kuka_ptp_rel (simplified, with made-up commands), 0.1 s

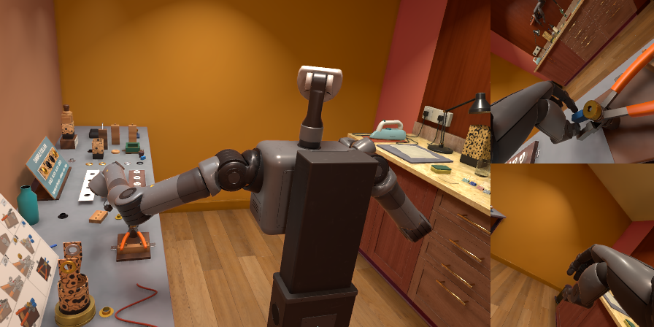R joints -13 44 13 137 16 -56 36, 527 -396 309, 57 -9 -82, 80 -14 58, 26, tips 16 25 124, 25 68 124, 6 68 124, -13 40 66. L joints 2 65 0 79 111 -76 -99, 484 487 57, 25 -8 -96, -19 97 -13, 8, tips 15 -30 123, 25 -66 124, 6 -44 69, -13 -40 62. Torso joints 686. Base. Camera -873 463 809, 90 -27 -34, -26 -96 9

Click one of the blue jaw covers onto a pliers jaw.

R: PTP_REL {A1 0.03, A2 -0.02, A3 -0.07, A4 0.01, A5 -0.08, A6 -0.02, A7 0.03}
R: GRIP(25.7)
L: PTP_REL {A1 0.29, A2 -0.01, A3 -0.08, A4 -0.15, A5 -0.06, A6 -0.10, A7 0.08}
L: GRIP(8.5)
L: SET_middle({middle_x 0.0, middle_y 0.2, middle_z 1.1})
